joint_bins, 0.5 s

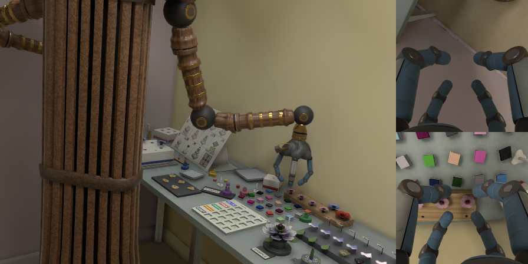R joints 35 17 53 95 -13 -106 -87, 195 -762 104, 1 2 -100, 100 -7 1, 55, tips 0 -37 179, 38 0 179, 0 37 179, -38 0 179. L joints 88 73 -117 122 61 -77 82, 457 423 202, 0 0 -100, -77 -64 0, 60, tips 0 40 179, 40 0 179, 0 -40 178, -39 0 179. Torso joints 585. Base. Camera -1518 -606 709, 96 15 -25, 18 -98 10

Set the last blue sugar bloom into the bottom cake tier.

194 180 114 56 94 159 98 72 128 128 128 128 128 128 128 128 128 128 128 128 128 128 128 128 128 128 128 79 128 128 128 128 128 128 128 128 128 128 128 128 128 128 128 128
